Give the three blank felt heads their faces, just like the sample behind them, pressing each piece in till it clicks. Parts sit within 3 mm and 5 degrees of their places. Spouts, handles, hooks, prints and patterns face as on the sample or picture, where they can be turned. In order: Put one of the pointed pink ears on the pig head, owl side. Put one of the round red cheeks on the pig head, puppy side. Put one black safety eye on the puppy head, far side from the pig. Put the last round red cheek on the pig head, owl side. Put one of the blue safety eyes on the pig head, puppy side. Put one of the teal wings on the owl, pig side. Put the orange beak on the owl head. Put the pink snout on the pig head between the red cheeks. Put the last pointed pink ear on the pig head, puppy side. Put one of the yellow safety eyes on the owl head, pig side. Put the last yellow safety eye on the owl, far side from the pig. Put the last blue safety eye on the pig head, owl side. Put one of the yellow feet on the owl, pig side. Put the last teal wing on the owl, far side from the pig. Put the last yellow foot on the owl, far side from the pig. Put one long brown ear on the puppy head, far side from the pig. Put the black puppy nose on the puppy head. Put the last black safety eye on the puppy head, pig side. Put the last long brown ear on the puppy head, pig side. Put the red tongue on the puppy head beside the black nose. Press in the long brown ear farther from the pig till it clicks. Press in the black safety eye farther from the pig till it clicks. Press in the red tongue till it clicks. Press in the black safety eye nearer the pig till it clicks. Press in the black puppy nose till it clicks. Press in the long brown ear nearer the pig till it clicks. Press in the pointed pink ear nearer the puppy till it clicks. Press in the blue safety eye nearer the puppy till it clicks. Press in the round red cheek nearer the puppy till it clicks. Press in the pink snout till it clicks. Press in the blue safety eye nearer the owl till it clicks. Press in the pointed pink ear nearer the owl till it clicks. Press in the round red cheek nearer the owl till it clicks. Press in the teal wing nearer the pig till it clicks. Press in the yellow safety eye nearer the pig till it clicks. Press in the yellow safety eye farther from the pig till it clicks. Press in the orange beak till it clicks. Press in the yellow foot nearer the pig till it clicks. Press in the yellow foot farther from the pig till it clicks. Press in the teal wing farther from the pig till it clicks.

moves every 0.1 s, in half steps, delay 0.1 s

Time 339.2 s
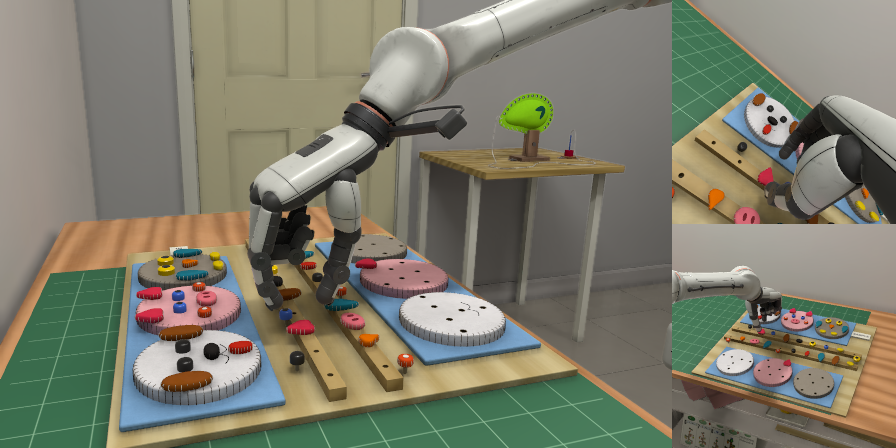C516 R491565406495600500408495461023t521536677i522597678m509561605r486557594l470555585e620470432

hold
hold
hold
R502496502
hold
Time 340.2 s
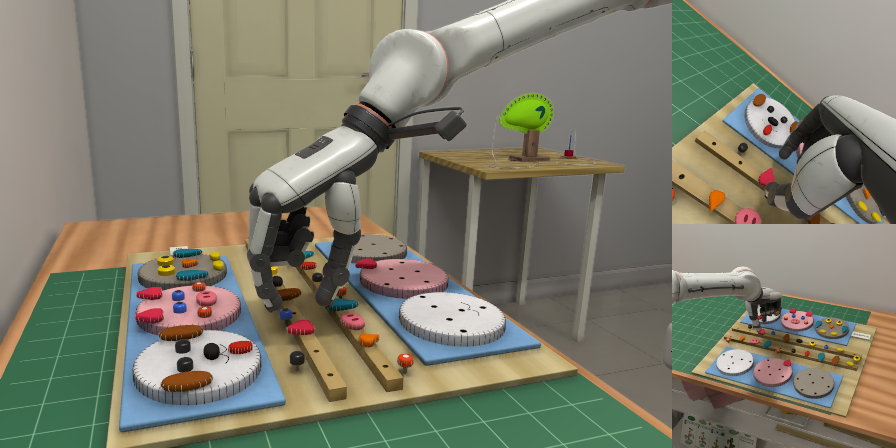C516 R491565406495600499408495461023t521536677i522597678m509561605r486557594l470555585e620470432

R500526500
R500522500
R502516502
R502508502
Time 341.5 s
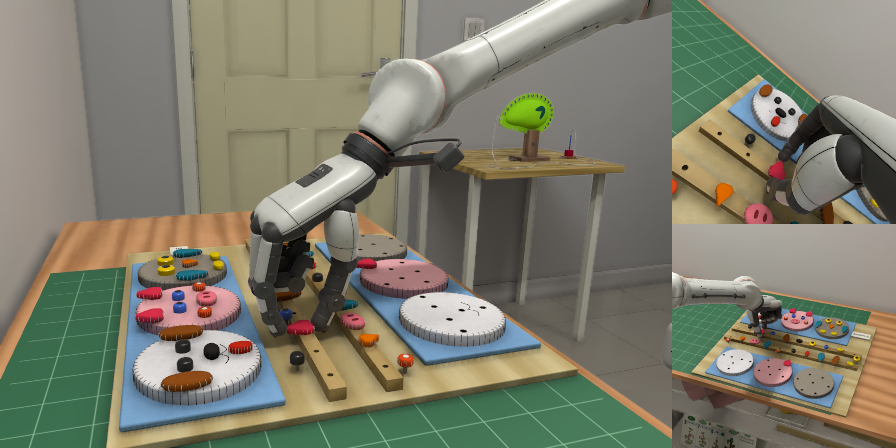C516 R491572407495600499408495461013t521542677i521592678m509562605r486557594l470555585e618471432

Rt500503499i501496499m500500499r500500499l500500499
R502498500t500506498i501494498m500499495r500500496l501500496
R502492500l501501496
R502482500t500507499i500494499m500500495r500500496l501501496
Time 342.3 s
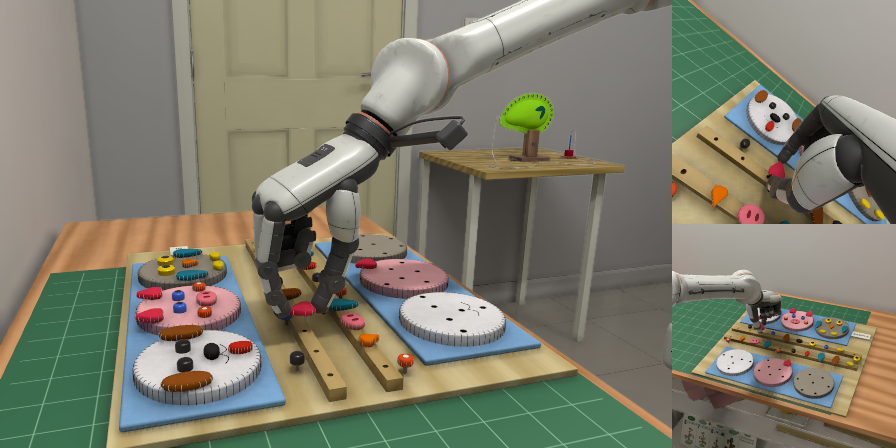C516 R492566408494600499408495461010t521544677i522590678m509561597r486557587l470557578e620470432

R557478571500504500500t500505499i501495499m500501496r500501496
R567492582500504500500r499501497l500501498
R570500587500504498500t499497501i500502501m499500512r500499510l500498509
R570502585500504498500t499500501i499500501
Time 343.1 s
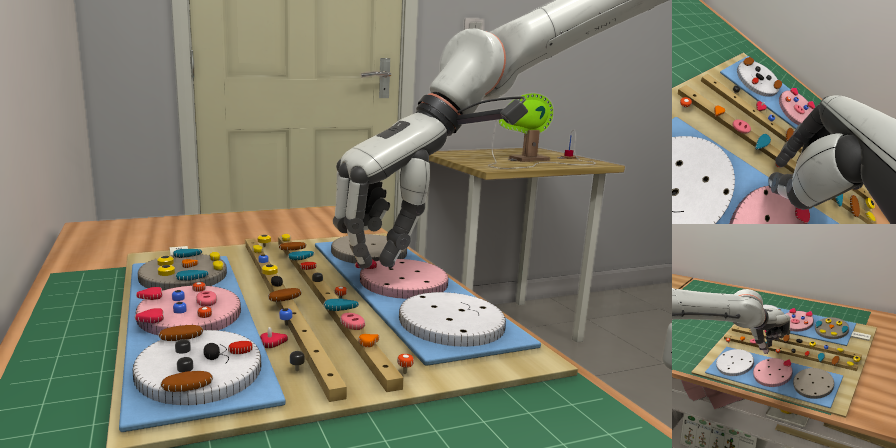C516 R515563437493600499406494466000t521550676i523583678m509562606r486557594l469555584e643461439

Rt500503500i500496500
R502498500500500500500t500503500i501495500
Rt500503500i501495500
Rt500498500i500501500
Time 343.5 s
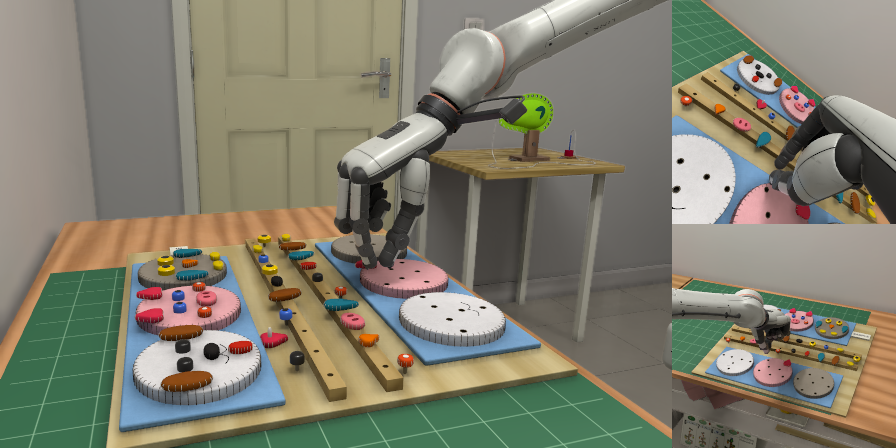C516 R516563437494600499406494467000t521554676i523578678m509562606r486557594l469555584e643461439

R498500498500504500500t500491501i499511500
R495498495500510502500t500485500i497520501
R490498492500520502500t500484500i498518500
R488498488502530502500
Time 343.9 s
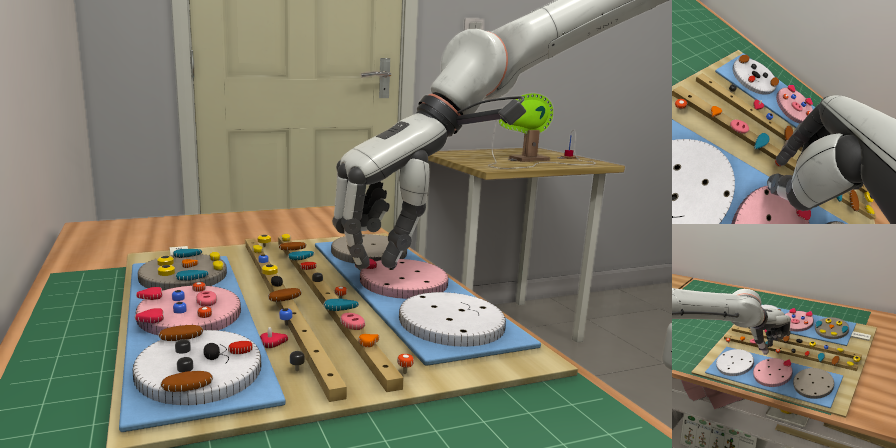C516 R515563436494600499404494472010t521544677i522590679m509562606r486557594l469555584e643461439

R485498486502530502500t500494500
R485498486502528502500
R486498488502528502500
R486498488502526502500
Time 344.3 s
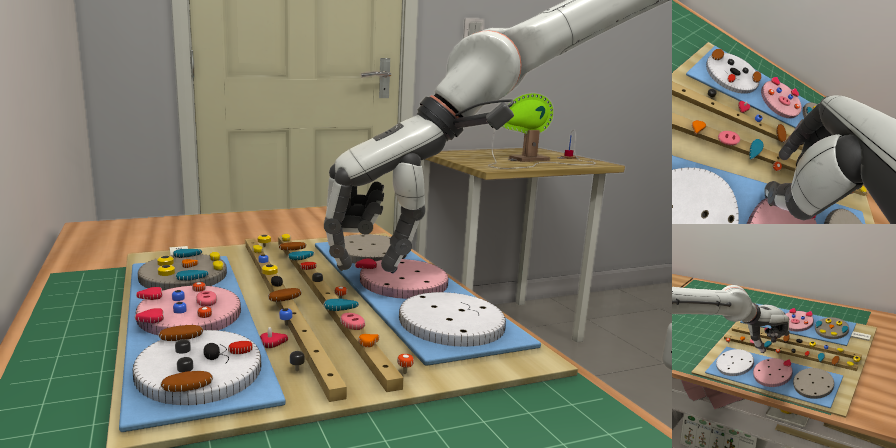C516 R511563434494600502400494497022t521536676i521597678m509562606r486557594l469555584e643461436

R485498486502526502500
R485498486502528502500
R485498486502532502500
R483498487502534502500
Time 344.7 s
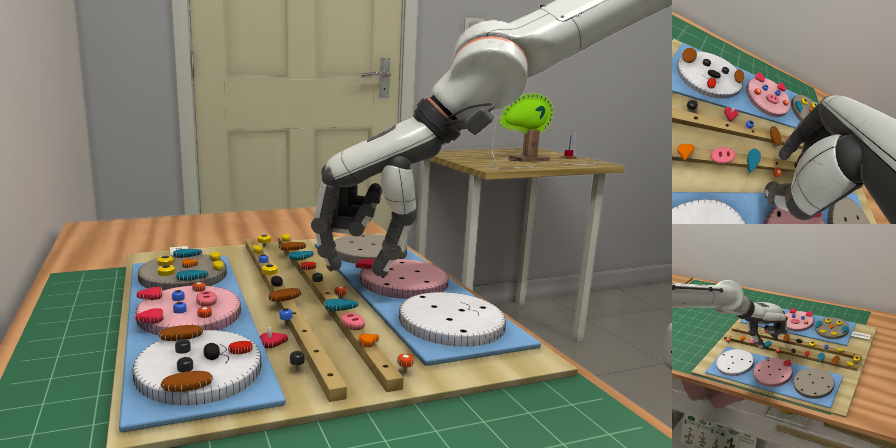C516 R508563431493600504401493515022t521536676i521597678m509562606r486557594l469555584e641462435

R481498485502536502500
R479500483502538502500
R479500483504538501500
R481500483504538499500
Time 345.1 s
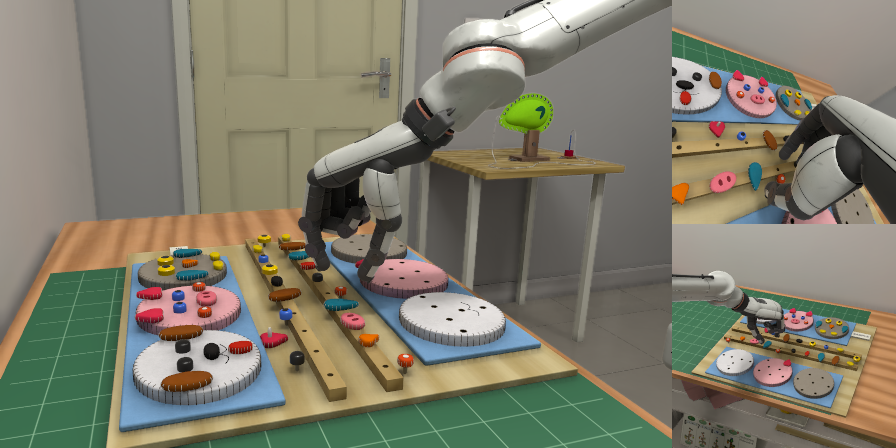C516 R503563428494600507409491542022t521536676i521597678m509562606r486557594l469555584e635463431

R481500483502536500500
R481500483502538500500
R481500485504538499500
R481500485504536499500
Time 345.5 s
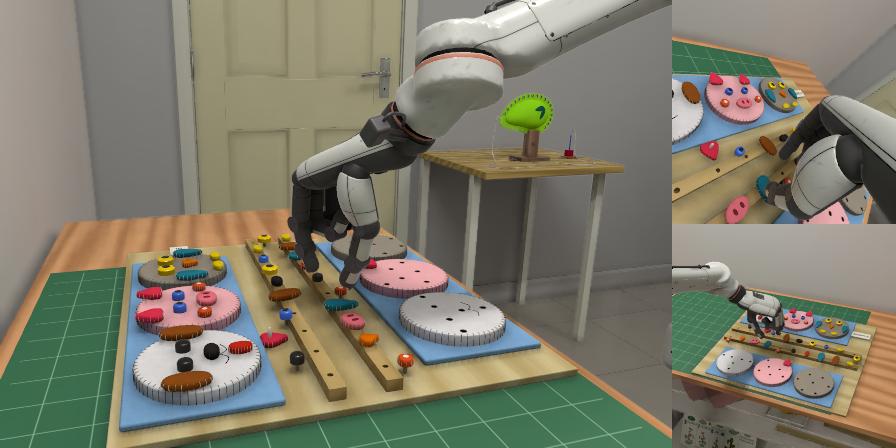C516 R498562424497599511428490568022t521536676i521597678m509562606r486557594l469555584e622470424

R481502483502536498500
R481502483502536498500
R479502485504538497500
R481500487504536497500
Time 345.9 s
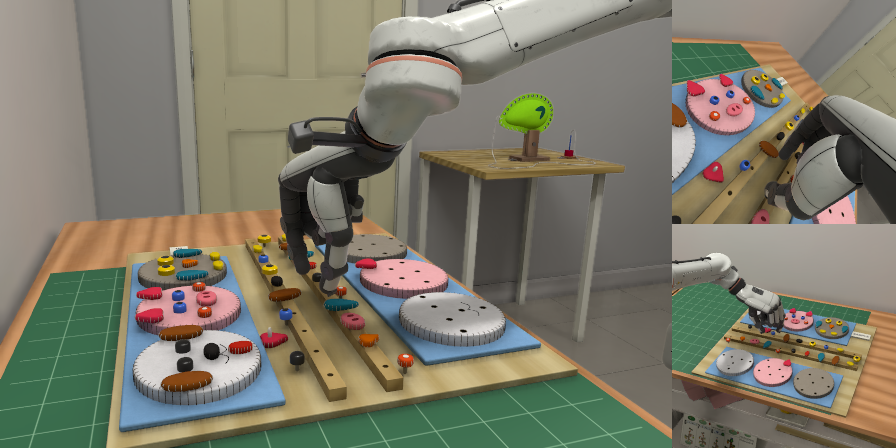C516 R493562421501599513450489586022t521536676i521597678m509562606r486557594l469555584e610479418

R484502489502536498500
R484502489502536498500
R486504490502536498500
R488504492502534498500
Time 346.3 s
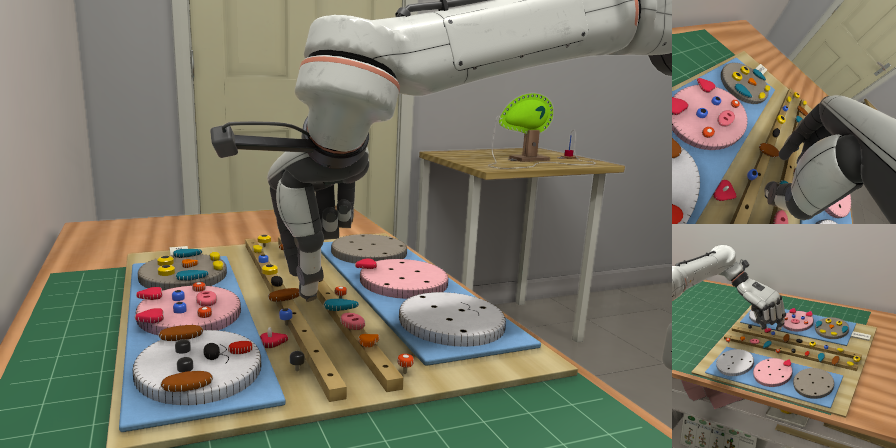C516 R490563418505599514476488596022t521536676i521597678m509562606r486557594l469555584e597494412

R489502494502528498500
R491504493499524496500
R491508493499514496500
R488512492500504498500
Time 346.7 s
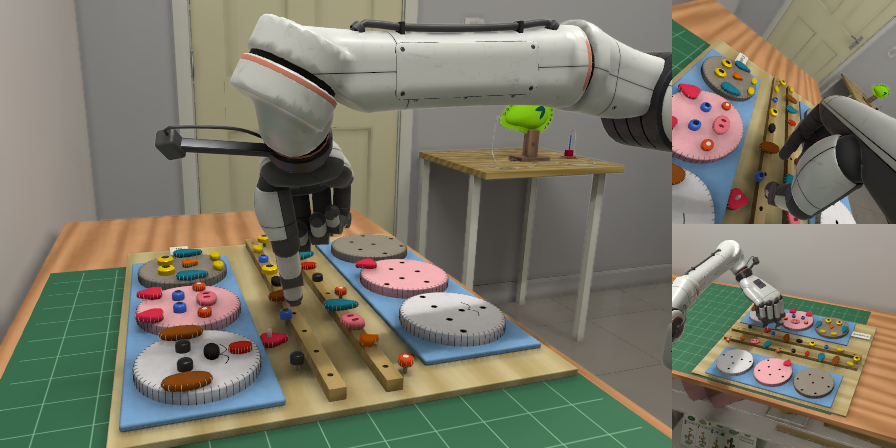C516 R487563416509599513494487599022t521536676i521597678m509562606r486557594l469555584e586514408

hold
R500502500
hold
hold
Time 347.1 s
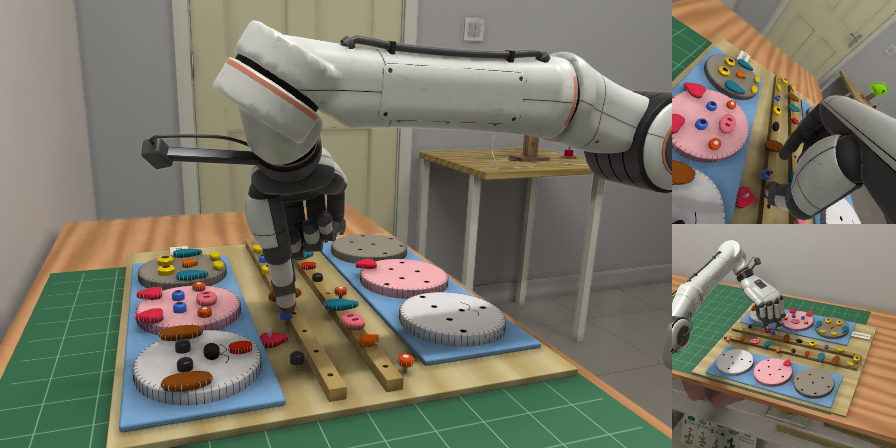C516 R486564415509599513493487599022t521536676i521597678m509562606r486557594l469555584e584519408

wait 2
R499506504500500498500
R497516507
R497526505
R500522502
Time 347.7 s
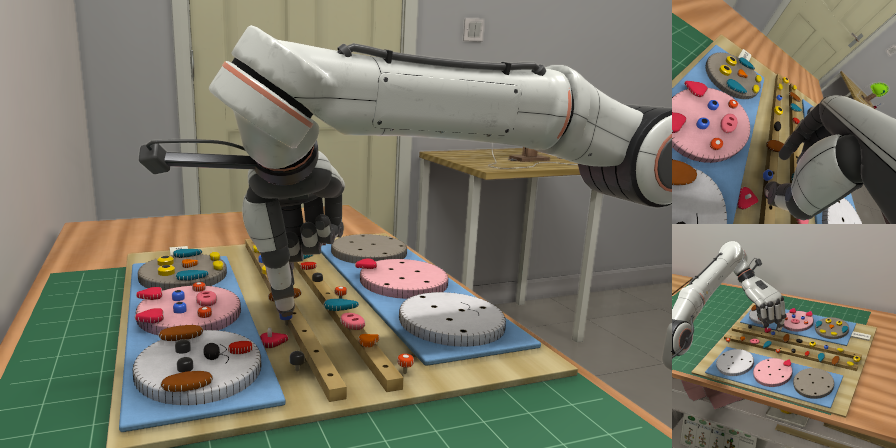C516 R485566416510599513493487599022t521536676i521597678m509562606r486557594l469555584e583523408

R502520502498500500500
R502512502
R502506502
R502500500500500500500
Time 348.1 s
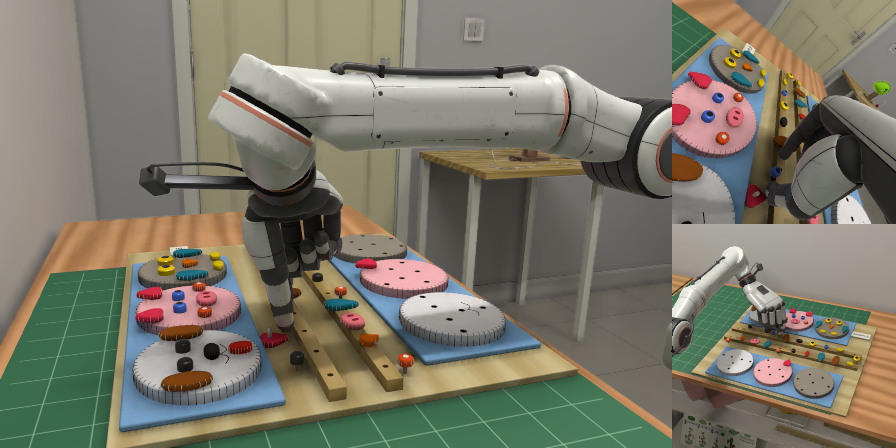C516 R485571416510599513493488599022t521536676i521597678m509562606r486557594l469555584e584520408

hold
R502500502
hold
hold
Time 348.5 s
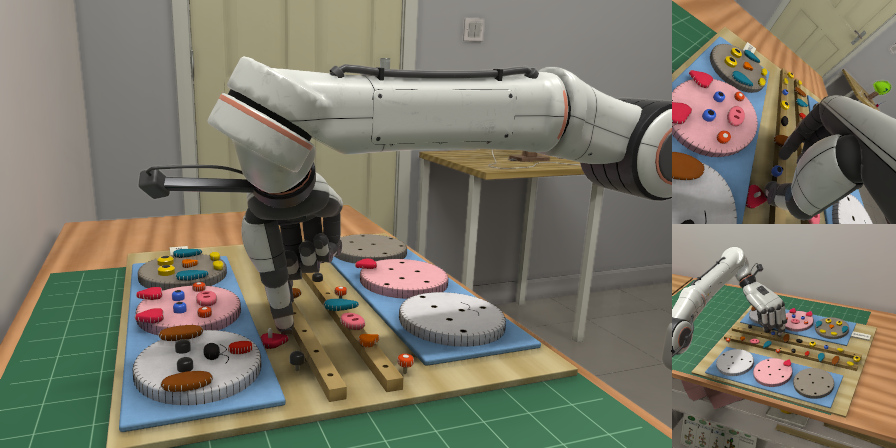C516 R485571416510599513493488599022t521536676i521597678m509562606r486557594l469555584e583521408

Rt500504500i500497500
Rt500506500i500495500
Ri500495500
Rt500504500i500494500
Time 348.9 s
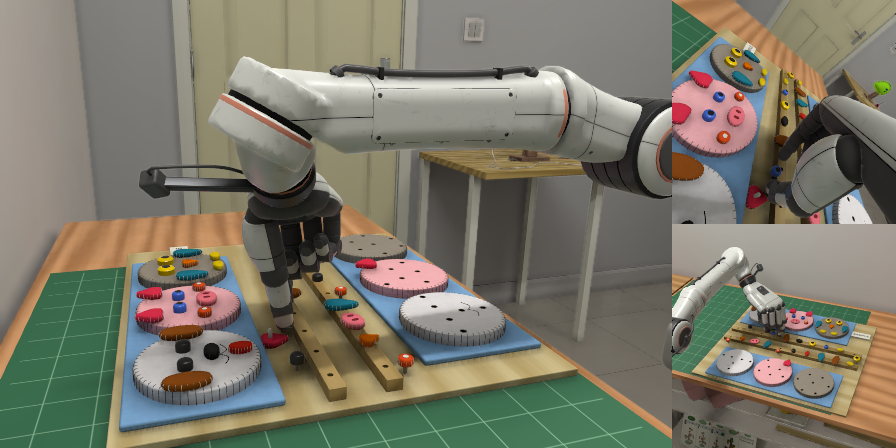C516 R485571416510599513493488599015t521541676i522593678m509562606r486557594l469555584e583521408

Rt500504500i500494500
Ri501494500
Rt500503500i501493499
Rt500504500i501493499
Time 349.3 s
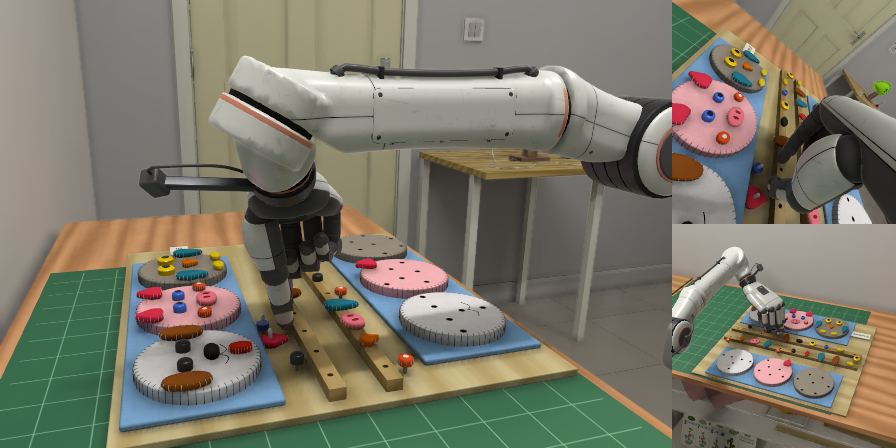C516 R485571416510599513493488599009t522545676i522588679m509562606r486557594l469555584e583521408

Ri500494500
Rt500504500
Rt499504500i500495500
Rt500504500i501493500
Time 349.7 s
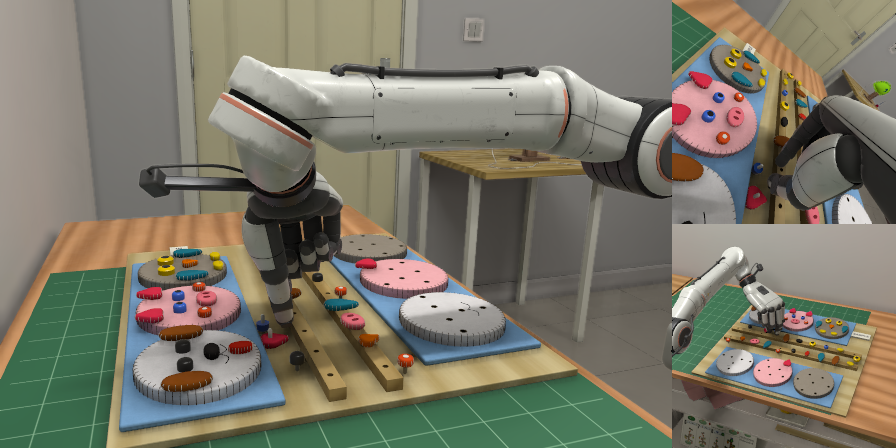C516 R485571416510599513493488599002t522549677i522583679m509562606r486557594l469555584e583521408

Rt499504500
Rt499505500i501493500
Rt499505500
Rt499506499
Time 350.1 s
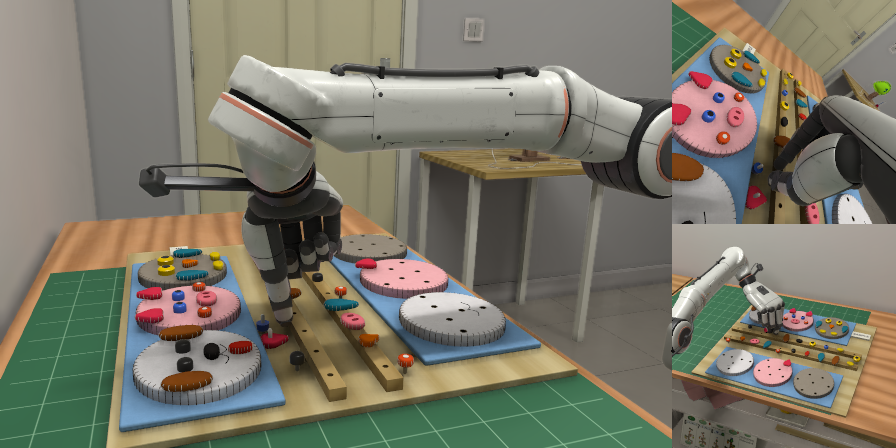C516 R485571416510599513493488599000t523553677i523576679m509562606r486557594l469555584e583521408

Rt499506499
Rt499504499i501496499
Rt499507498i501492498m500500497r500500497l501500498
Rm500499495r500500496l501501496
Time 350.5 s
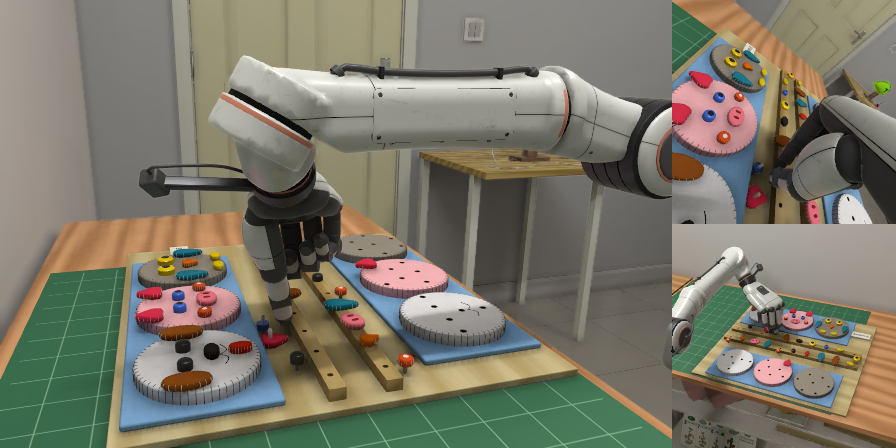C516 R485571416510599513493488599000t523555677i524573679m509562605r486557593l470555584e583521408

R502498502t499507498r500500496
R502490502t499506498i501497499m500500495r500500496l501501496
R502482502i500498499r499501497l500501497
R505468503t498505499i500499500m500501499r499501499l500500499
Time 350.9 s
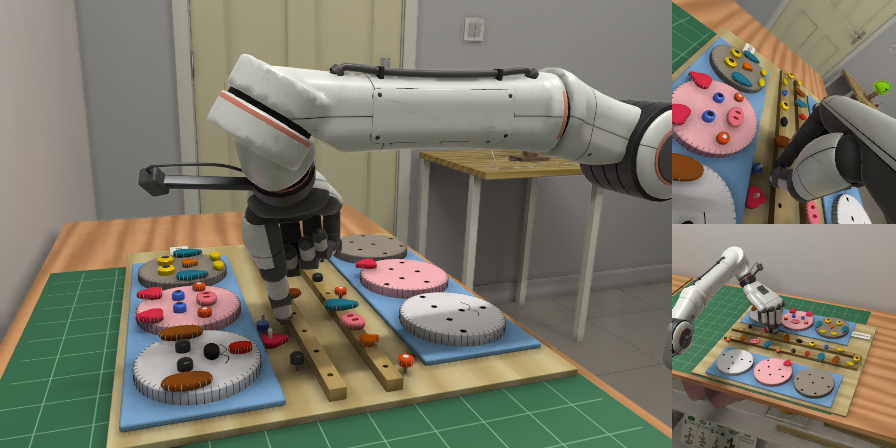C516 R485570416510599513493488599000t523555677i524572678m509562599r486557588l470557579e583522408

R505464505m500500502r500501501l500499502e494524499
R506468509502498500500r500500502e505488503
R510486512500496500500t499506498i500498499m500500502r500500502
R517490515498494500500t499504498i500498499
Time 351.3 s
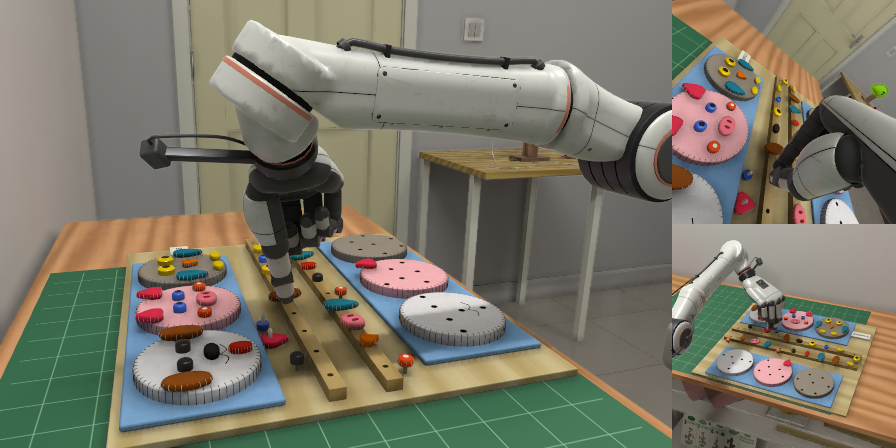C516 R486564417510599513492488599000t522556677i524573678m509562601r486558589l470556581e585516409

R517492515498494502500t499504499i500499500m500500501r500500501l500500501
R517492513500494502500t499503499i500501500m500500502r500500502l500500502
R515490514500496502500t499504499m500500502
R515490514498496502500
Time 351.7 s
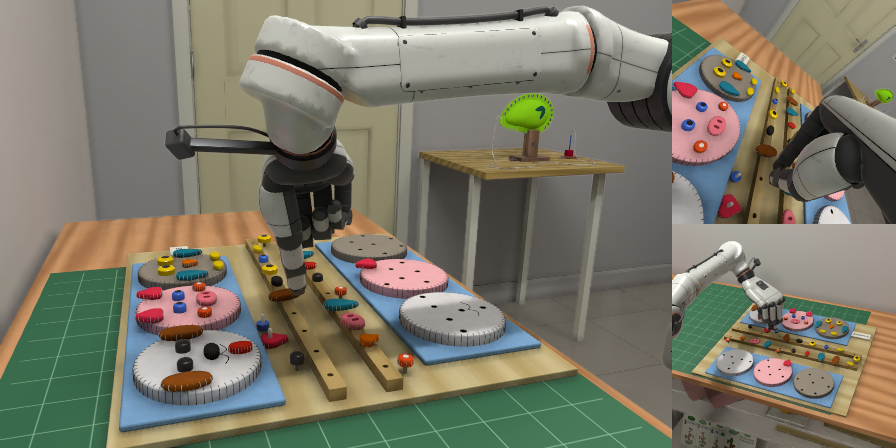C516 R489563420509599513488488599000t522554677i524572678m509562602r486558591l469556583e591502412

R518490519498492502500i500502500m500500501r500500501
R529492529498488502500t500504499m500500501l501500501
R539496540498486502500t500503499
R542496543498484502500
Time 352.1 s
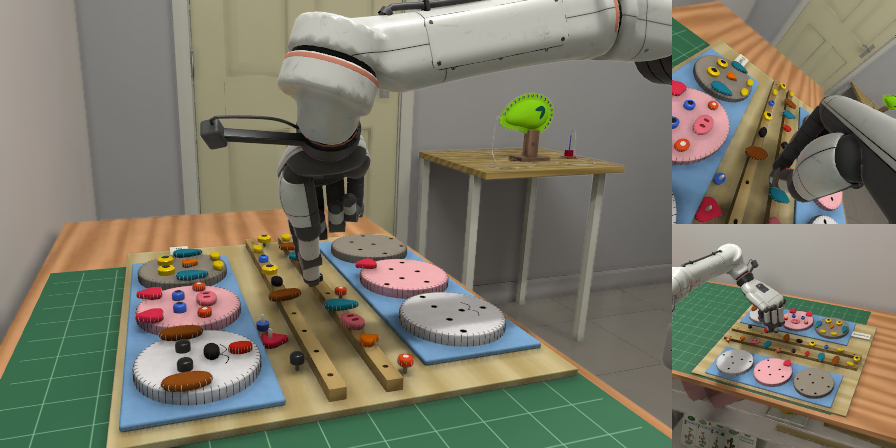C516 R494562425507599513481489598000t522554677i524571678m509562603r486558592l470556583e597492415

R547496549498482502500
R557498561499478504500
R567498568499476504500
R572498573497474505500
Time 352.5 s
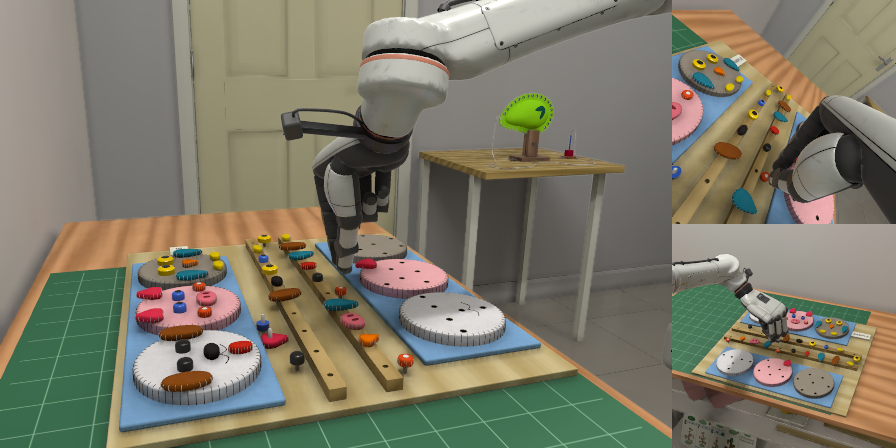C516 R505562437502599512466490594000t522554677i524571678m509562604r486558592l470556584e614475423

R574500576497472505500
R567502568496474503500l500500499
R552504552498478502500t499503498
R532508531500488500500
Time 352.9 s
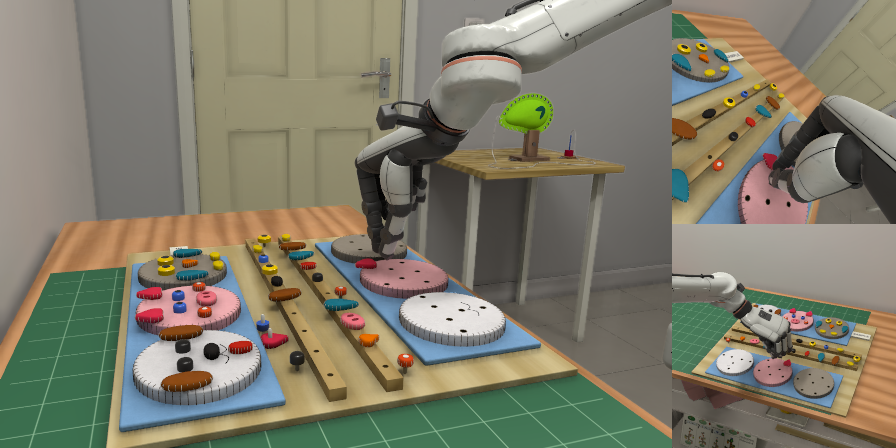C516 R519563452497600508448492585000t522554677i524571678m509562604r486558592l470556583e636463432

R517508517t499504498
R508506509t499506498i500501500m500500498r500500498l501500499
Rm500500496r500500496l501501497
R500498500500500500500i500502500m500500496r500500496
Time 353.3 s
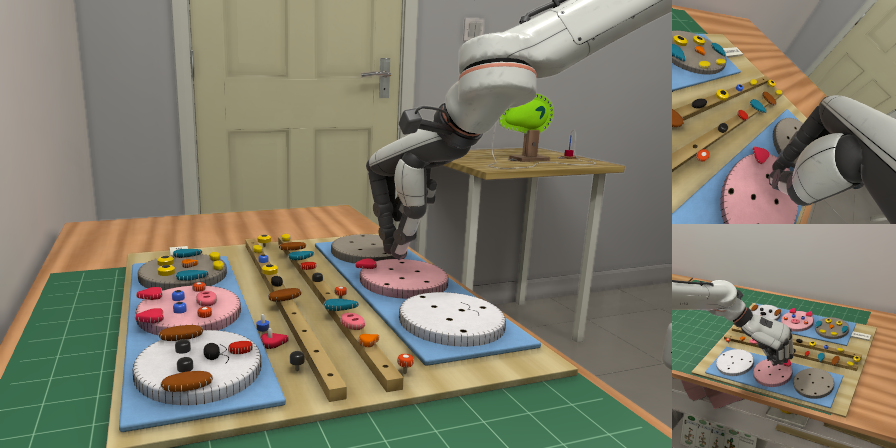C516 R523564455497600508445492583000t522553676i524570678m509562602r486558590l470556582e641462434

Rm500500496r500501496l500501497
Rt499505498m500500497
R502500500
Ri500503500l500500499
R497496496t500502499i500506501l501500500
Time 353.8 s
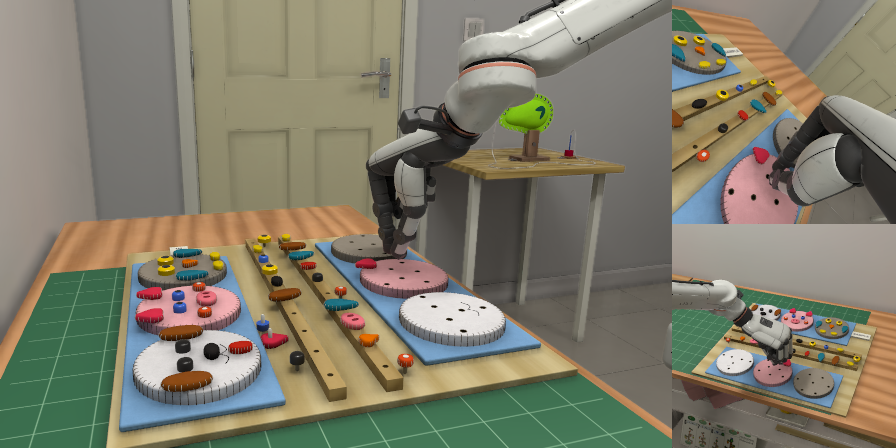C516 R523564455497600508445492583000t522553676i524570678m509562597r486558587l470557579e641462434

R490490490t499492500i498517502m500500504r500500503l500500502
R475488474500506500500t499482500i498521501m500500507l501499505
R458490459500514502500t499480500i498521500m500500507l500499506
R444496447500516500500t500487500i498519500m500500503r499500503l501499504
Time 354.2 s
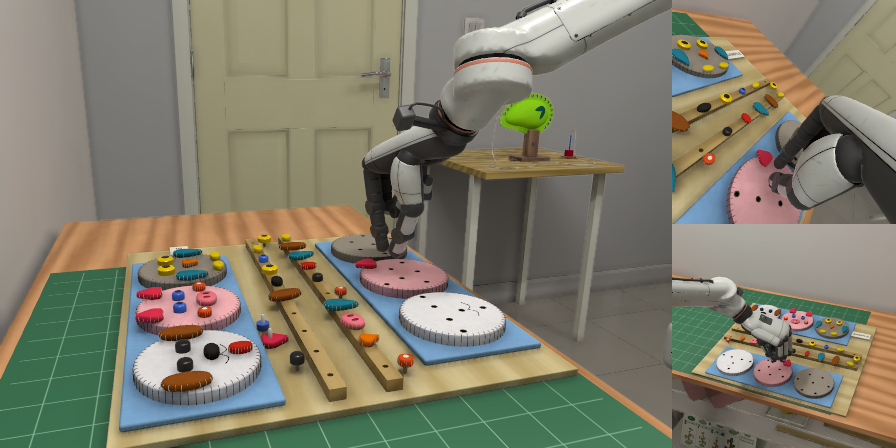C516 R520563453497600508447492584005t521546676i523583679m509562601r486558589l470557581e638462433

R442500445500516500500i498511500m500500502r499500503
R448502448500514500500
R460506458500512500500t501501500r500499502
R473510474
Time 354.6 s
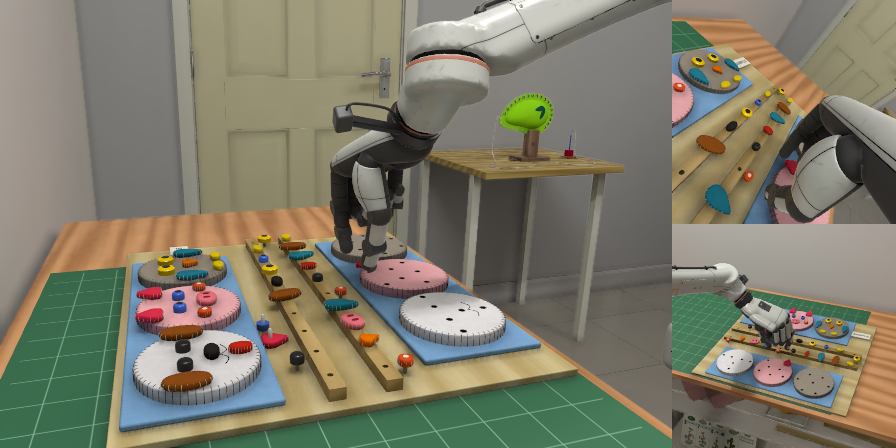C516 R508562441498600509458491590026t521533676i521600679m509562605r485558592l470556585e623469427

R485512486
R495508497498500502500
hold
hold
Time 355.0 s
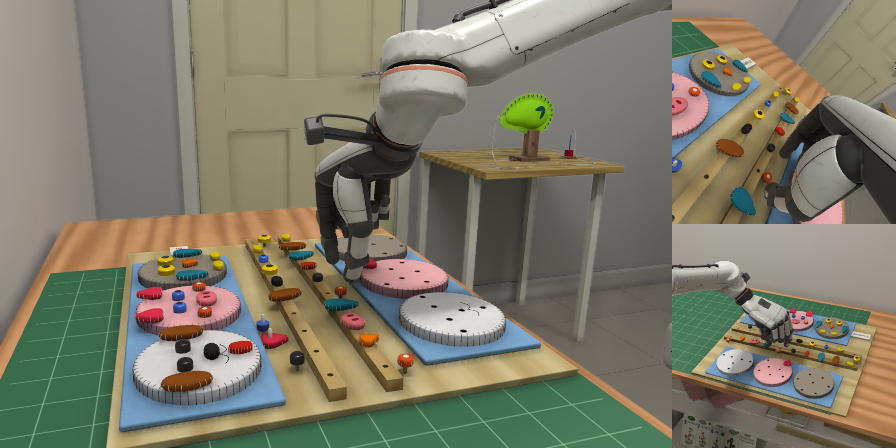C516 R503565437498600509461491591025t521535676i521600679m509562606r486557593l470556585e618472425

R502498502500500500500t500501501
R502508502
R502520500
R502526500
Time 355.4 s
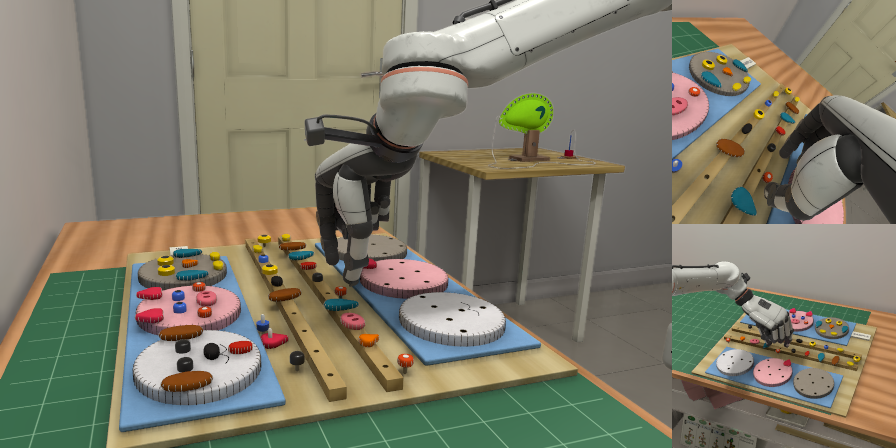C516 R503566437498600509461491591024t521535677i521600679m509562606r486557593l470556585e617472425

R502526502
R502522502
R500516502
R500508500
